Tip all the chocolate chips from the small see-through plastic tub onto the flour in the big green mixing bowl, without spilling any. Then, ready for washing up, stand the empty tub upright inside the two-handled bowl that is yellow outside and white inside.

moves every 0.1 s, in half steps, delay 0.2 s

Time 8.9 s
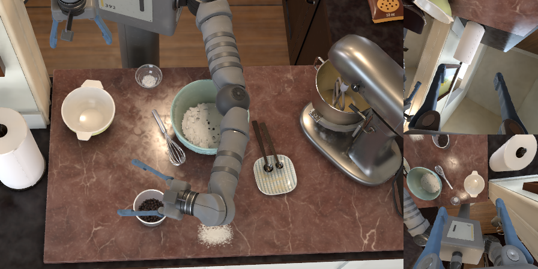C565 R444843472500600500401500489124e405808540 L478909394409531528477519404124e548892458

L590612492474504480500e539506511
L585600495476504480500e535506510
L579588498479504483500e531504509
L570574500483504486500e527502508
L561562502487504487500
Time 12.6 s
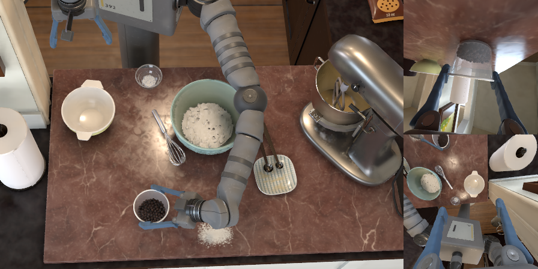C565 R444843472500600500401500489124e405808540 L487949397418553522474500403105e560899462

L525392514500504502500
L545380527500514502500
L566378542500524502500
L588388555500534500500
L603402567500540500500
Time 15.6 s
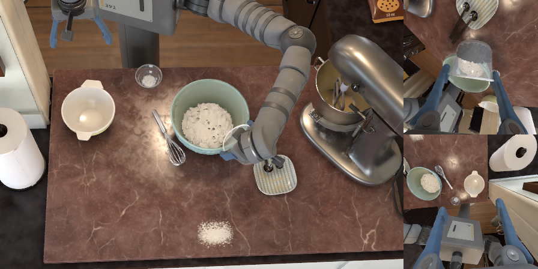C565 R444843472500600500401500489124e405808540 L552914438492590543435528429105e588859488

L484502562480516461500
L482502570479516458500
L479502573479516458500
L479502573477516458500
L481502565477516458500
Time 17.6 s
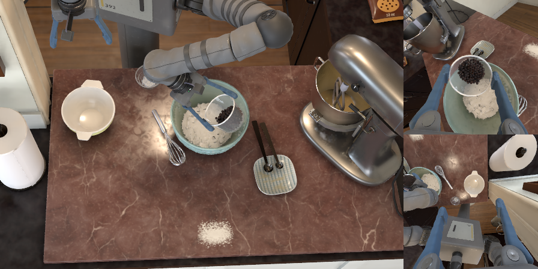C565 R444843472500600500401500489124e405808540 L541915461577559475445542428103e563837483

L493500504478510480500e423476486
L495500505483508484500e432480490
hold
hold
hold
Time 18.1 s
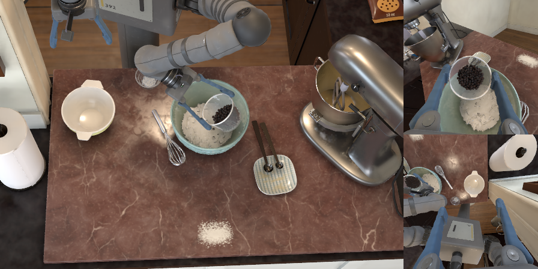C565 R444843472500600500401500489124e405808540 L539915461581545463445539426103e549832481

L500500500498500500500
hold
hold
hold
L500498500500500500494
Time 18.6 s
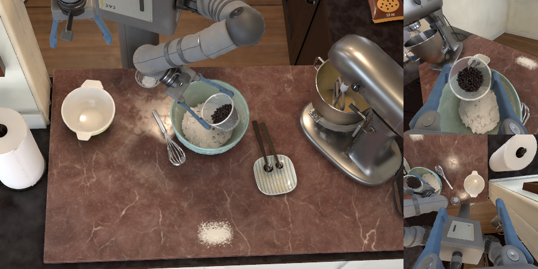C565 R444843472500600500401500489124e405808540 L539915461582543462445538426103e548832481

hold
hold
hold
hold
hold
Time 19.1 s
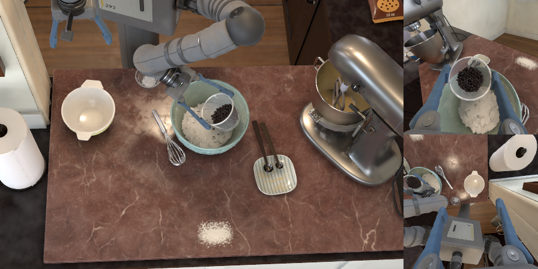C565 R444843472500600500401500489124e405808540 L539915461582543462445538426103e549832481

L500484500
L500466500499498504500
L498448500499494512500
L497442497499488522500
L493444484499482531500
L487452468498478536500
L478462446497478540500
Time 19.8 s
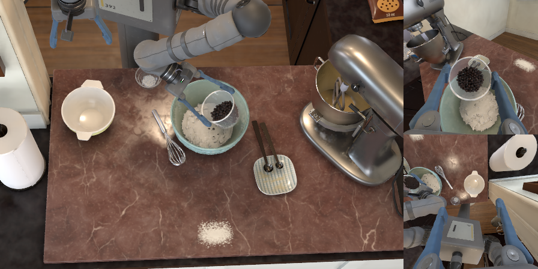C565 R444843472500600500401500489124e405808540 L539908461580549465445534423103e556827489

L470474425496478544500e551530500
L463484405496478544500e536542480
L457496393496478542500
L455506385497480538500
L453516384498482534500
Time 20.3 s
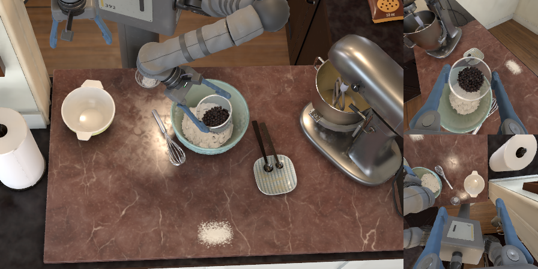C565 R444843472500600500401500489124e405808540 L533902447566571476451517414102e566832489

L453526384498486528500
L453534386497492520500
L454542389
L456550391
L457560395e436554440
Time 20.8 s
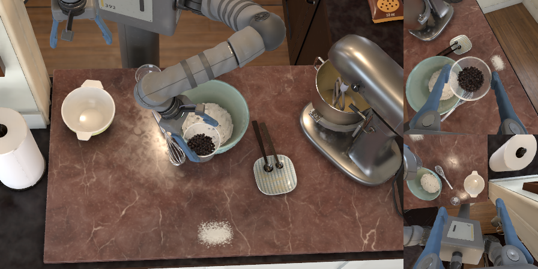C565 R444843472500600500401500489124e405808540 L525906427555582482458509410102e560841479

L460570400
L463584413
L470596427
L477608447
L485616466
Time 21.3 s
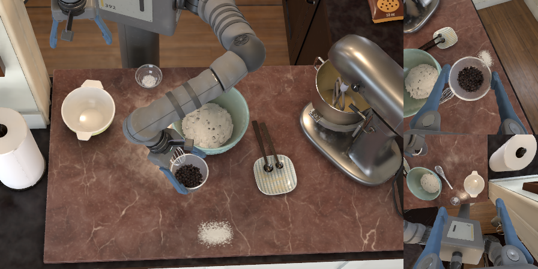C565 R444843472500600500401500489124e405808540 L517920407554582482458508410102e548851468

L492616482
L496608493
L496590499
L498572501
L500552502
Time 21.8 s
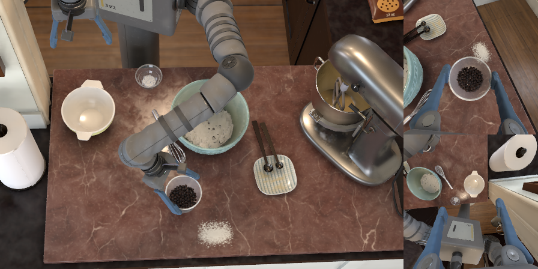C565 R444843472500600500401500489124e405808540 L515941402554582481458507410102e545864462

L500536500
L500520500
hold
hold
hold
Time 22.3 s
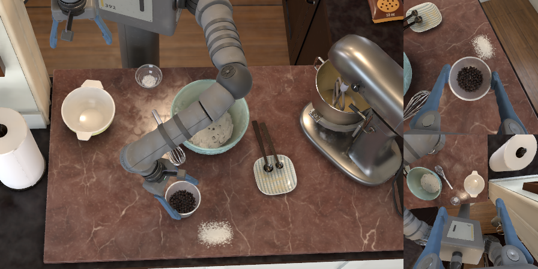C565 R444843472500600500401500489124e405808540 L515948402554582481457507410102e545868460

L500500500500500500521
hold
hold
hold
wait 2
L500500500500500502500
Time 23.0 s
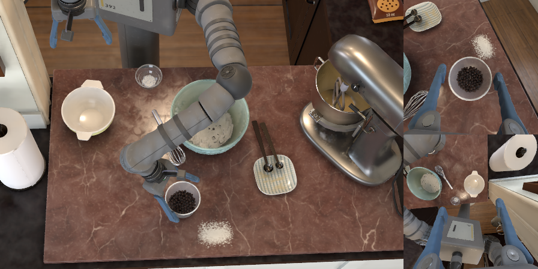C565 R444843472500600500401500489124e405808540 L515948402554582481457507410124e545868460

L498502501502498509500
L498502501507498516500
L498504501512498527500
L496504501517498535500
L495506503519498541500
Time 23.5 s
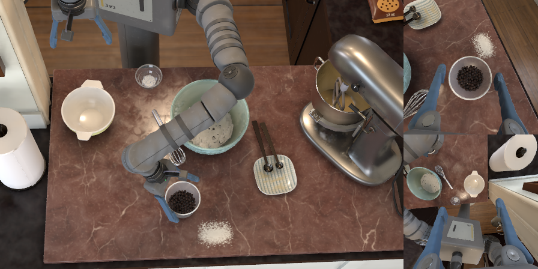C565 R444843472500600500401500489124e405808540 L515949402549586483458507410124e547869461

L493506503518498545500e565534513
L493506503520498548500
L495504503519498550500
L495504503519498550500
L493502503519498550500
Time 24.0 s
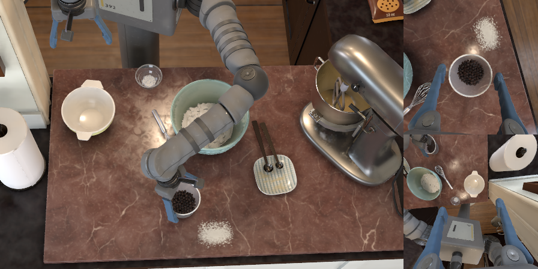C565 R444843472500600500401500489124e405808540 L514950403519598497457506410124e559875463

L493502503520498548500
L493502503522498548500
L493502504522498548500
L495502503520498548500
L493500503519498550500
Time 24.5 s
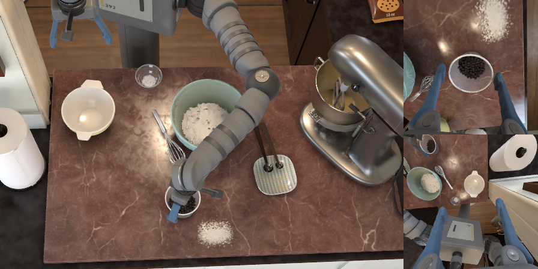C565 R444843472500600500401500489124e405808540 L512950404487599511457504410124e567881466

L493500503519498550500
L493500503519498550500
L493500503520498548500
L495498503520498548500
L495498503522498548500
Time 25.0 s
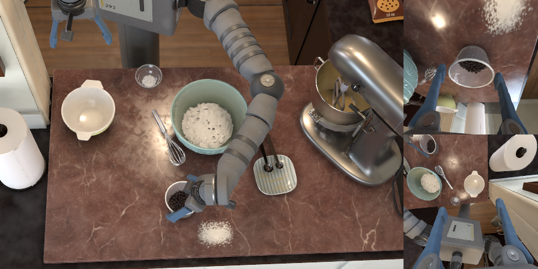C565 R444843472500600500401500489124e405808540 L511950404457587523457502410124e570889467

L496498501522498548500
L494498501520498548500
L496498501518498545500
L496498501517498541500
L496498501515498534500
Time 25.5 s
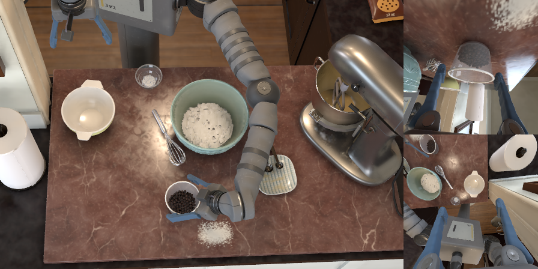C565 R444843472500600500401500489124e405808540 L510950404434568532457501410124e567897465

L496498501510498527500
L498498501507498516500
hold
hold
L498500500500500502476
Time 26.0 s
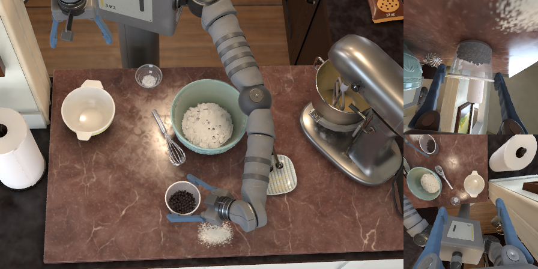C565 R444843472500600500401500489124e405808540 L510949405423553535458500409124e563902464

hold
L500500500500500500500
hold
hold
hold
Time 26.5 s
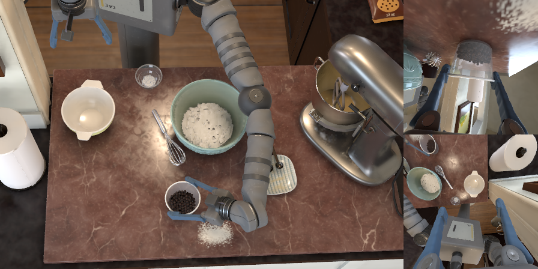C565 R444843472500600500401500489124e405808540 L510949405423553535458500409105e563902464

L500500500500500500493
L500500500500500500504
hold
hold
hold
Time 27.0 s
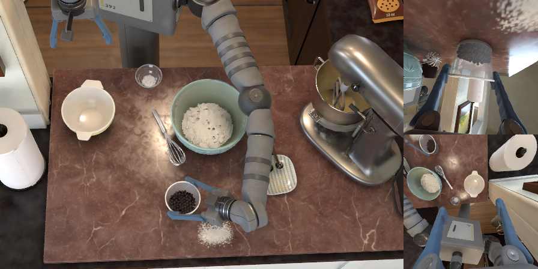C565 R444843472500600500401500489124e405808540 L510949405423553535458500409105e563902464

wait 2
L502480500
L503456503
L508424508500502500500
L515402514500504500500
L531388528500510500500
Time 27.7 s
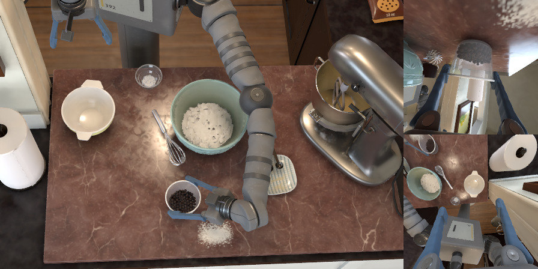C565 R444843472500600500401500489124e405808540 L510943405423553536458500409105e565900465

L544384541502516500500
L561388555502522500500
L573400566502526499500
L581416574501526494500
L585434577501526486500
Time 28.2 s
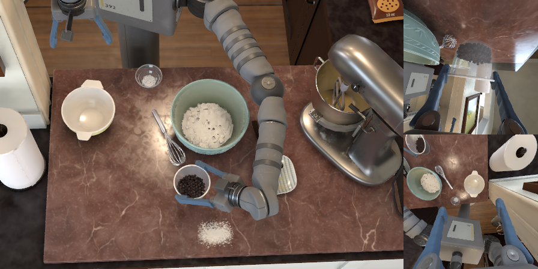C565 R444843472500600500401500489124e405808540 L520922414428554544448500415105e572889468

L576454569500522475500
L566472559498520465500
L558484550498516456500e522436528
L555490546497514452500e518434527
L556492544495512452500e518436529
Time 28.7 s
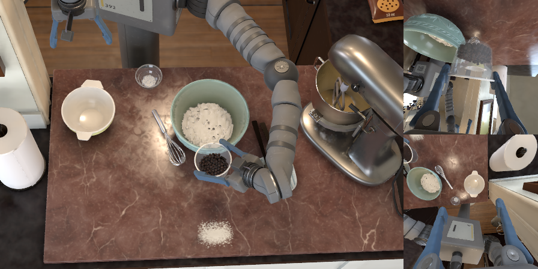C565 R444843472500600500401500489124e405808540 L534914426446566552438511422105e580878474

L556494544493512451500
L556496544493512451500
L554498543493512451500e517446533
L552498541494510455500e517452533
L549500538493508461500e519462533
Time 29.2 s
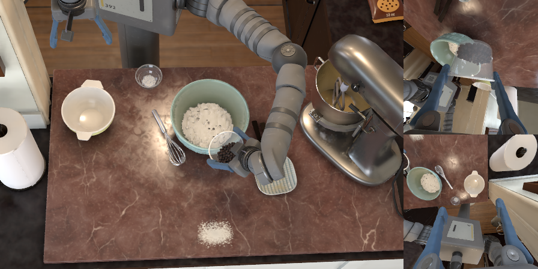C565 R444843472500600500401500489124e405808540 L543914433471580552438526426105e584867480

L545500535494504472500
L540502532496502481500
L528502523499502487500
hold
hold
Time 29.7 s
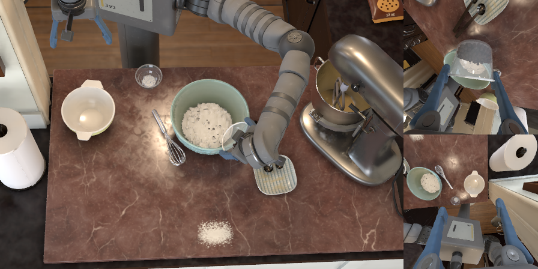C565 R444843472500600500401500489124e405808540 L552914440488586550442535426105e588862486

hold
hold
hold
hold
L498498508500504492500
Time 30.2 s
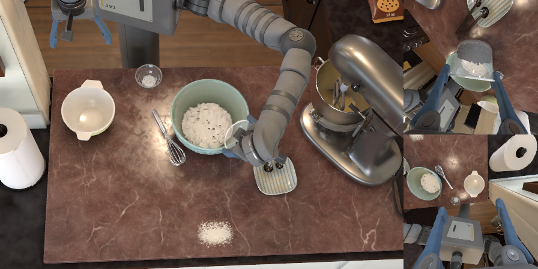C565 R444843472500600500401500489124e405808540 L552914441490586550442536427105e588862486

L496498518502508482500
L493498531503516470500
L490498545503520462500
L487498555502524457500
L486498562502526455500e470450503
L485498566500526455500e469448503
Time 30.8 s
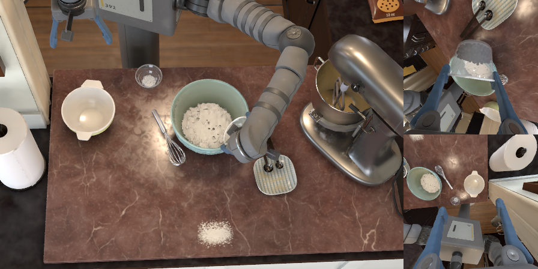C565 R444843472500600500401500489124e405808540 L551914446507586551442545432105e586857486

L483500566498528454500
L482500561496528456500
L481500555492530457500
L481500539489530458500
L482500525485530459500
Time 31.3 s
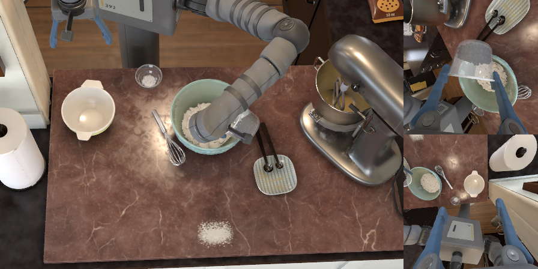C565 R444843472500600500401500489124e405808540 L548914458541579545447561442105e579848486

L481502510484530463500
L483502502481528465500e438466484
L484500498481528469500e438468484
L484500496478528470500
L487498495478528472500
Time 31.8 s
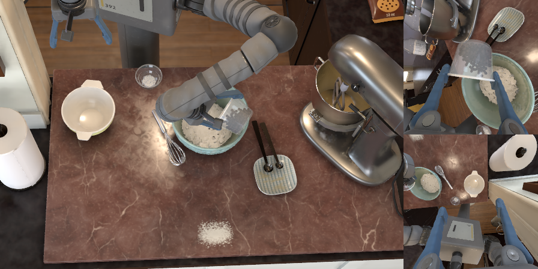C565 R444843472500600500401500489124e405808540 L545914462568568527453569445105e568841482

L487500495478526472500
L489498495477526474500
L488498497477526474500e438474492
L488498497475526476500e435474495
L488498497475526476500e431472496
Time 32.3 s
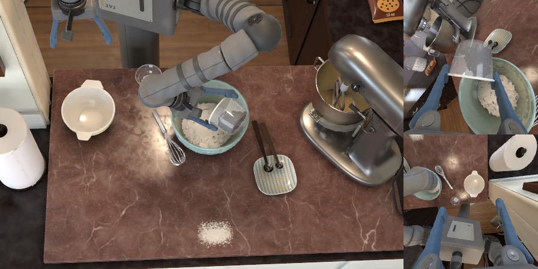C565 R444843472500600500401500489124e405808540 L542914461583556504456569443105e557837480

L488500497472526477500e429474498
L490500500472526479500e429478496
L489500502473526482500e429482498
L489500502475524484500e429484498
L491500502479520485500
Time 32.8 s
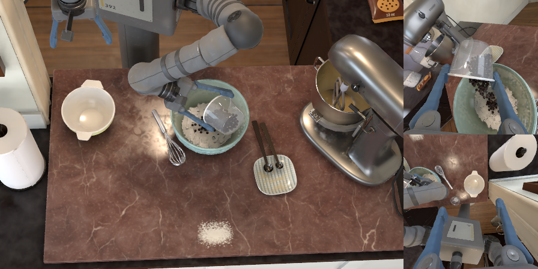C565 R444843472500600500401500489124e405808540 L540914461589541480456566439105e543832479

L493502503482516488500
hold
L498500501495506497500
hold
hold
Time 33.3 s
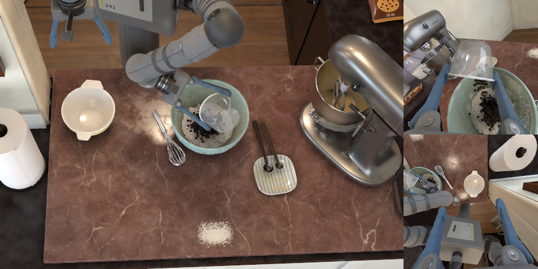C565 R444843472500600500401500489124e405808540 L539915461589530465454562436105e534831479

L500500500
hold
hold
hold
hold
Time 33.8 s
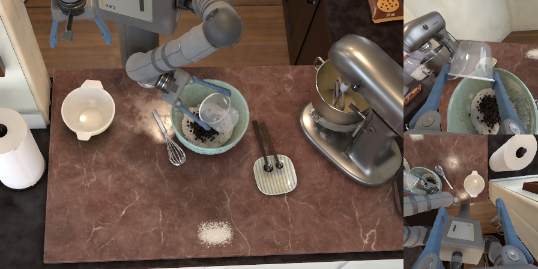C565 R444843472500600500401500489124e405808540 L539914461589529464454561436105e534831479

L500500500498500500500
L500500500502500500500
L500498500509500504500
L500496502520500511500
L500496502530498519500
L497498503538498523500
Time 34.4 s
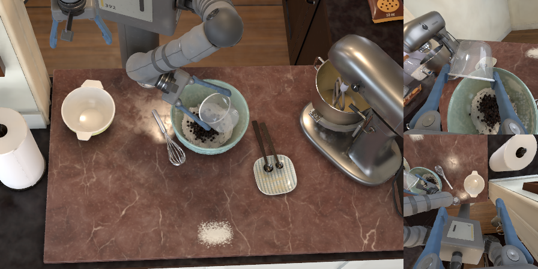C565 R444843472500600500401500489124e405808540 L539914461588532465453563438105e536830479

L493498503543496526500
L485500503545496527500
L472500504545494527500
L460500505545494527500
L445500506545492529500e523518491
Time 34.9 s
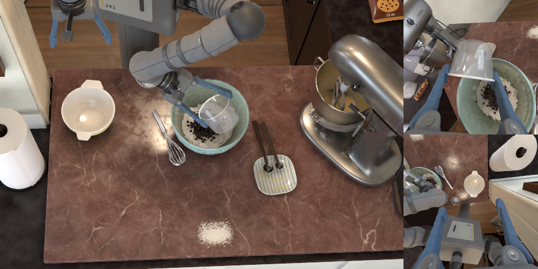C565 R444843472500600500401500489124e405808540 L536914462581556482442569457105e551830484

L431500506545492529500e508522483
L416500509544492531500e494526474
L401500510544492531500
L388500513544492531500
L378500513542492530500
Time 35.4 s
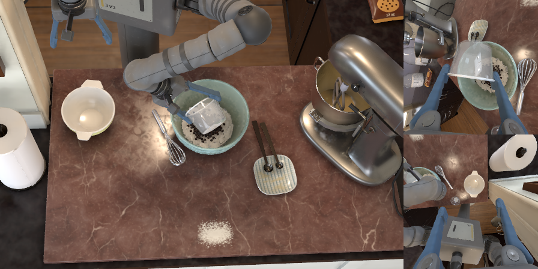C565 R444843472500600500401500489124e405808540 L524914463570572503431568473105e552833481

L373500516542492532500
L371502517542492532500
L371502517543492535500
L370504519543492535500
L370504519541492534500
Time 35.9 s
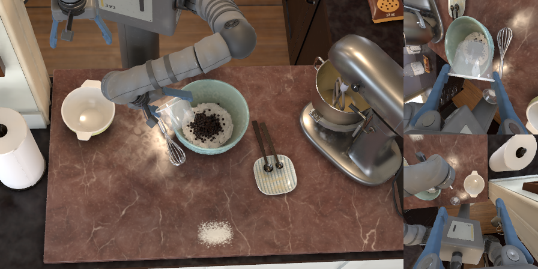C565 R444843472500600500401500489124e405808540 L500914466553580528419558487105e542839473

L370506521541492534500
L369506523541492534500
L371508523541492536500
L371508525541492536500
L373510526541490536500
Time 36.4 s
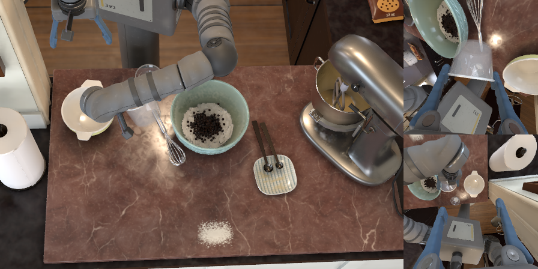C565 R444843472500600500401500489124e405808540 L472915470531578554408538498105e530850465

L375512524541490536500
L381514526539490536500
L390516524538490538500
L400520524537490537500
L411526520534492532500
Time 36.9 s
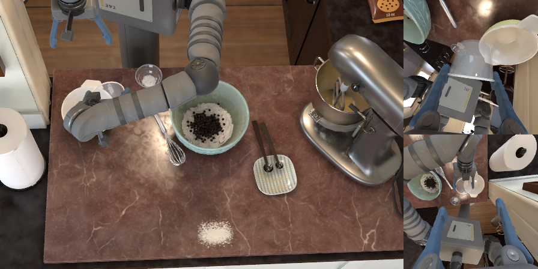C565 R444843472500600500401500489124e405808540 L451917475512567573402518500105e520866459

L426534518529492527500
L445542514518494519500
L467542509
hold
L493516503
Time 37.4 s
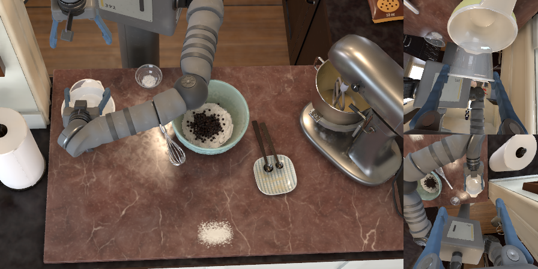C565 R444843472500600500401500489124e405808540 L437924478498554584400501497105e515880457

hold
hold
hold
L500522498502500500500
L500546498
L501578496504500501500
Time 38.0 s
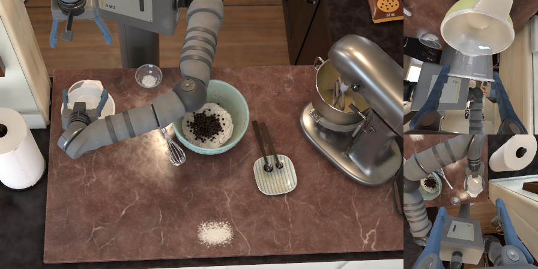C565 R444843472500600500401500489124e405808540 L437926478497554584400500497105e515882457

L500596498
L500596498
L500586500
L500562500
L500542500
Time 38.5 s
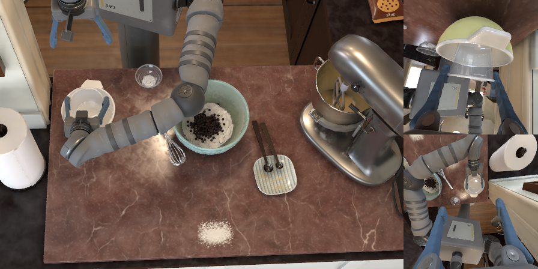C565 R444843472500600500401500489124e405808540 L437942478497552585400500497105e513892457

hold
hold
hold
hold
L500500500500500500510
